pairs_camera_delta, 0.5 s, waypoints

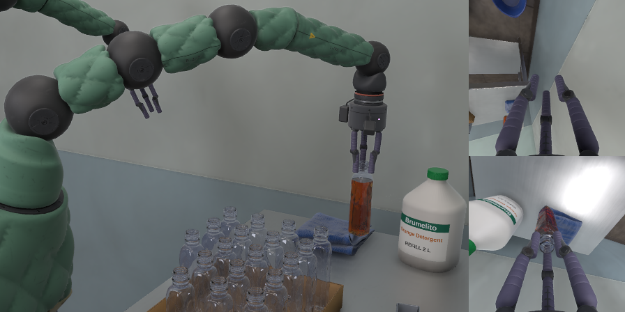R 294 23 1361, -2 96 27, -92 9 -38, 26. L -242 -134 1753, 34 83 44, -25 -38 89, 32. Camera 621, 2 -96 -28

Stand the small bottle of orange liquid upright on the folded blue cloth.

R: position x=-33 y=-22 z=+101 rotation rx=+0.4 ry=+0.0 rz=-0.1 grip=-4 | L: position x=+0 y=+0 z=+0
